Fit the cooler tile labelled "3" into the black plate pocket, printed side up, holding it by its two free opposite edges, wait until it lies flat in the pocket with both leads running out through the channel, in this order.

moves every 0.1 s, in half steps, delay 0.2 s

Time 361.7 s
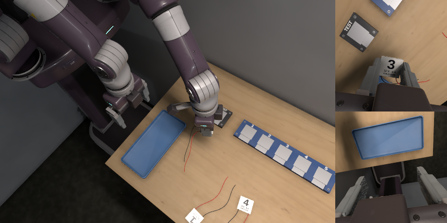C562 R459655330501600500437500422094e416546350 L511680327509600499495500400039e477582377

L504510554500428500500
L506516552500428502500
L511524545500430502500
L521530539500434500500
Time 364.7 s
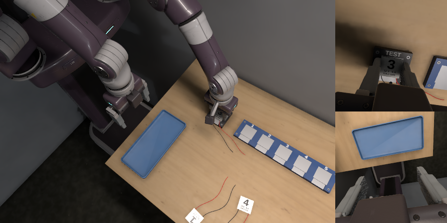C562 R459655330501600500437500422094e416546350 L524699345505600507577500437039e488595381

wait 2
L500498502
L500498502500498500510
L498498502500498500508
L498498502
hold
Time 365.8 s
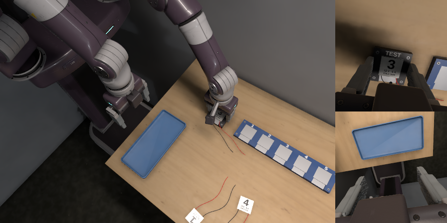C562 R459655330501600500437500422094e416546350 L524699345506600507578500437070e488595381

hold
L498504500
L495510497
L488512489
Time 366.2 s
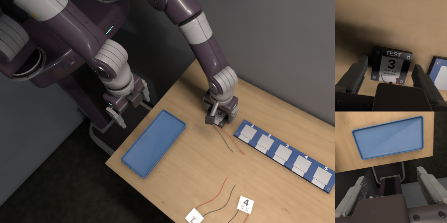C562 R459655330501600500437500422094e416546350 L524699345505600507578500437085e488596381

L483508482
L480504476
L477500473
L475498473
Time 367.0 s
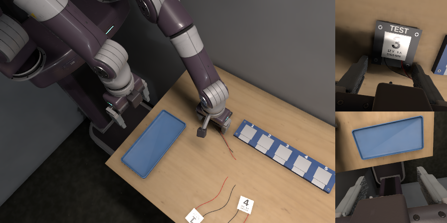C562 R459655330501600500437500422094e416546350 L516701336505600507578500437085e483600376

L484498499
L483498505
L484498511
L485498513
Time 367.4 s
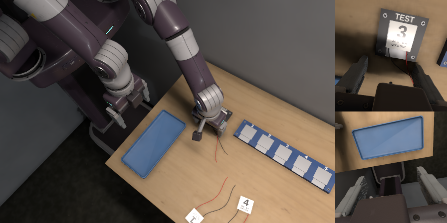C562 R459655330501600500437500422094e416546350 L514701334505600507578500437085e482600375

L488496510
L490498508
L495498505
L497498504
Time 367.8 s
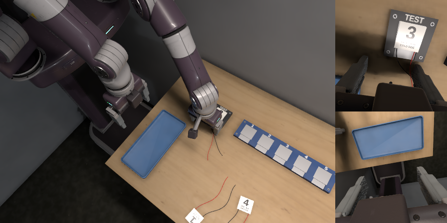C562 R459655330501600500437500422094e416546350 L511701336506600507578500437085e481597376

hold
hold
L495490505
L490484508
L490488508
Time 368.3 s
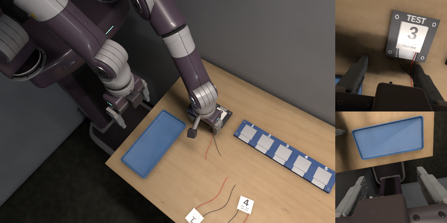C562 R459655330501600500437500422094e416546350 L510701337505600507578500437085e480596376

hold
L503496496
L512494492
L516486489
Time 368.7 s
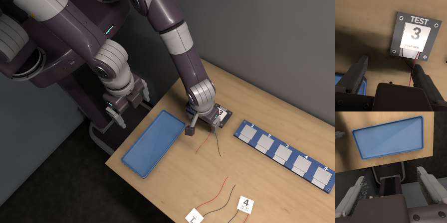C562 R459655330501600500437500422094e416546350 L509699338505600507578500437085e480594376

L516474489
L514450493
L511434498
L508426500
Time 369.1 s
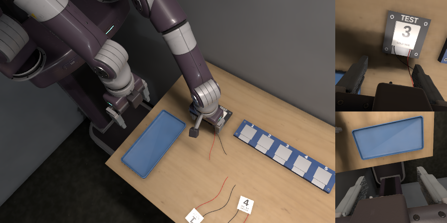C562 R459655330501600500437500422094e416546350 L513695335505600507578500437085e481593376

L507426504
L505438505
L504454503
L500476502
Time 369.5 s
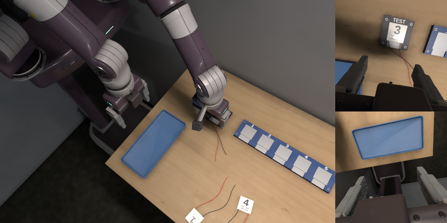C562 R459655330501600500437500422094e416546350 L514682335506600507578500437085e480585378

hold
hold
L500498502
hold
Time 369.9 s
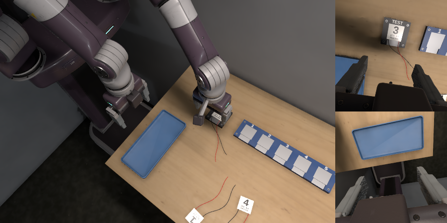C562 R459655330501600500437500422094e416546350 L515676335505600507578500437085e480581379

hold
hold
hold
hold
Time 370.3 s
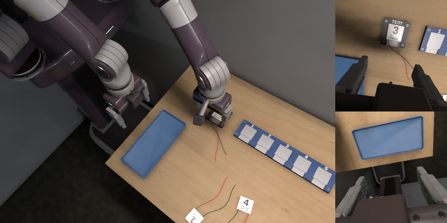C562 R459655330501600500437500422094e416546350 L515676335505600507578500437085e480581379

hold
hold
hold
hold
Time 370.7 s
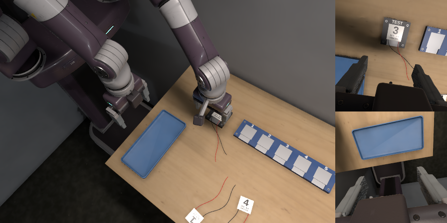C562 R459655330501600500437500422094e416546350 L515676335505600507578500437085e480581379

hold
hold
hold
hold
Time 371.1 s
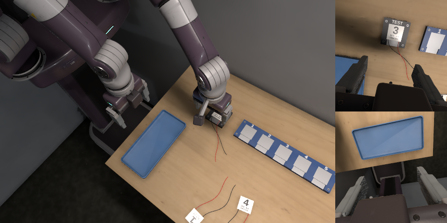C562 R459655330501600500437500422094e416546350 L515676335505600507578500437085e480581379

hold
hold
hold
hold
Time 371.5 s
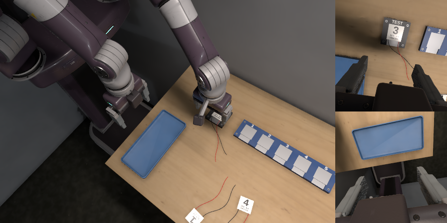C562 R459655330501600500437500422094e416546350 L515676335505600507578500437085e480581379

hold
hold
hold
hold
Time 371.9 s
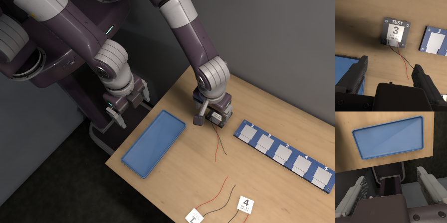C562 R459655330501600500437500422094e416546350 L515676335505600507578500437085e480581379

hold
hold
hold
hold
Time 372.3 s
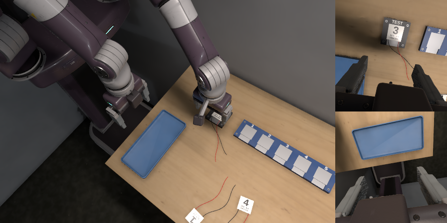C562 R459655330501600500437500422094e416546350 L515676335505600507578500437085e480581379

done
